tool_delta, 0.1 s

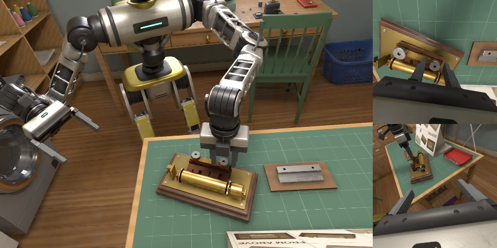R -328 436 404, 78 50 -38, -44 0 -90, 110. L 51 518 377, 0 100 0, 98 0 -21, 42. Base. Camera 1413, -7 70 71, 100 10 0

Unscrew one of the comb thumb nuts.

L499500501 B500500500
